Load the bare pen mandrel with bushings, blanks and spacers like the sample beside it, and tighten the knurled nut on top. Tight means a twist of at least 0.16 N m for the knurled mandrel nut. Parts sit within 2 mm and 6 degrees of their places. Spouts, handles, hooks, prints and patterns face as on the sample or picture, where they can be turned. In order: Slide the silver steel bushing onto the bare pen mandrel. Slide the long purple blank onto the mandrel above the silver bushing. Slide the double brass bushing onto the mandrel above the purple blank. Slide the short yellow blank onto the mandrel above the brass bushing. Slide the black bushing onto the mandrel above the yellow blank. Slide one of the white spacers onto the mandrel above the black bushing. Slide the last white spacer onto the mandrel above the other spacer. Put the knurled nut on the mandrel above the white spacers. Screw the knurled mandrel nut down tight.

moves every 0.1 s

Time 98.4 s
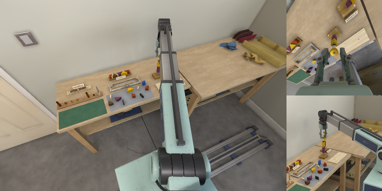C552 R532653465500600500597500476034e531600440

R500500500500498500479
hold
hold
hold
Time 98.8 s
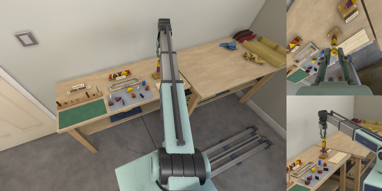C552 R532653465500600500597500477023e531600440

hold
hold
R500500500500512500500
R500500500500534500500
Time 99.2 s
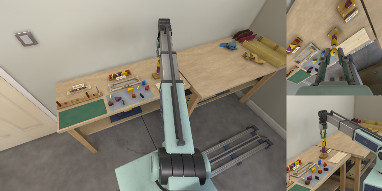C552 R532653465500600500596500471022e531600440

R500500500500553500500
R500500500500565500500
R500500500500568500500
R500500500500570500500
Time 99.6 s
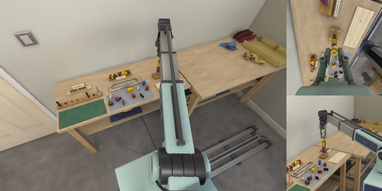C552 R532654465500600500554500416022e531600440

R500500500500570500500
R500500500500571500500
R500500500500571500500
R500500500500571500500
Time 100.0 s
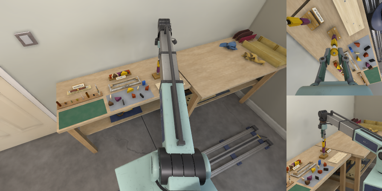C552 R532654465500600500477500403022e531600440

R500500500500570500500
R500500500500570500500
R500500500500570501500
R500500500500571501500
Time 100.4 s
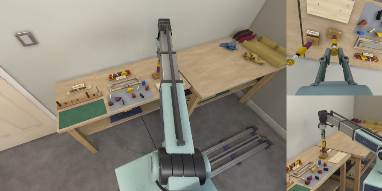C552 R532654465500600500415500448022e531600440

R500500500500571500500
R500500500500571500500
R500500500500570500500
R500500500500570500500
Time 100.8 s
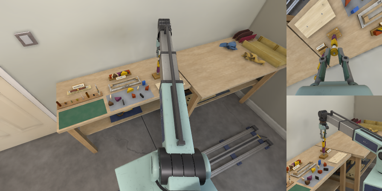C552 R532654465500600500403500525022e531600440

R500500500500570500500
R500500500500571500500
R500500500500571500500
R500500500500571500500
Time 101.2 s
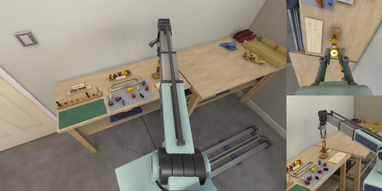C552 R532654465500600500450500587022e531600440

R500500500500568500500
R500500500501563500500
R500500500501558500500
R500500500501554500500
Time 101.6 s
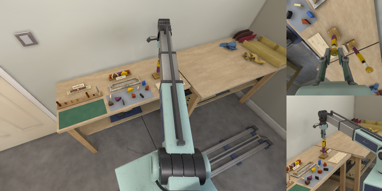C552 R532654465500600500518500598022e531600440

R500500500500552500500
R500500500500552501500
R500500500500550501500
R500500500500548500500
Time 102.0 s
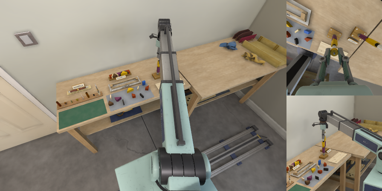C552 R532654465500600500568500574023e531600440

R500500500500538500500
R500500500500525500500
hold
hold
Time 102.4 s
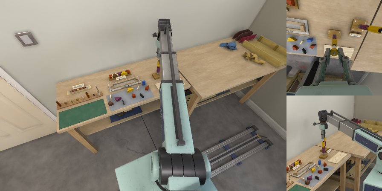C552 R532654465500600500585500553023e531600440

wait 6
R500501500
hold
hold
R500501500500518500500
R500501500500533500500
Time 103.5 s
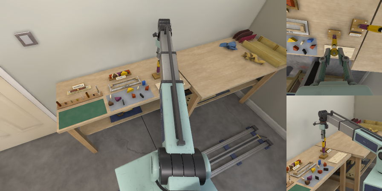C552 R532654465500600500587500549023e531600440

R500501500500532500500
hold
R500500500500508500500
hold
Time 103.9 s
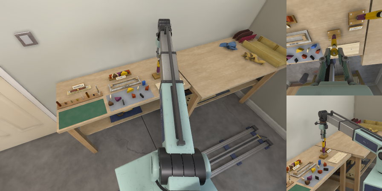C552 R532654465500600500597500525022e531600440

hold
hold
R500500500500501500528
hold
hold
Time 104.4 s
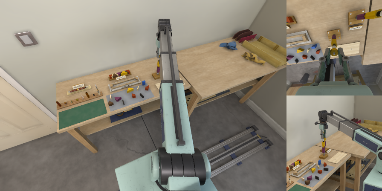C552 R532654465500600500597500524030e531600440

hold
hold
hold
R500497500
R500490500
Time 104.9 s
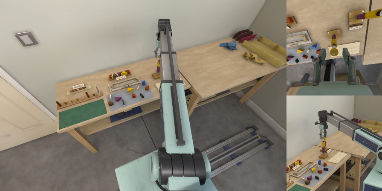C552 R532654465500600500597500523051e531600440

R500479496
R500465488
R499462474
R499468459
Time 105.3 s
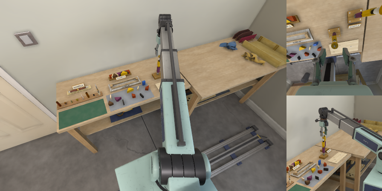C552 R532645462500600501597500523051e531592437

R499480455
R500489461
R500494474
hold
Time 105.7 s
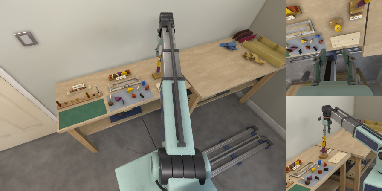C552 R531639449500600501597500523051e531588424

R500499495
hold
hold
hold
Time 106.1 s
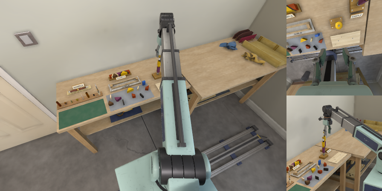C552 R531639448500600501597500523051e531588423

hold
hold
hold
hold
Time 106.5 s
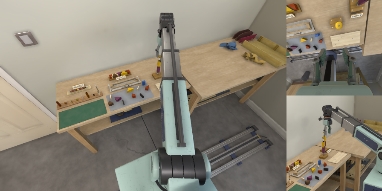C552 R531639448500600500597500523051e531588423

hold
hold
hold
hold
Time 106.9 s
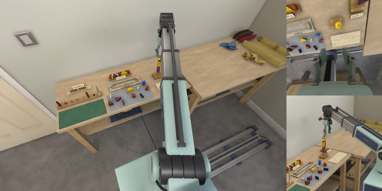C552 R531639448500600500597500523051e531588423

done
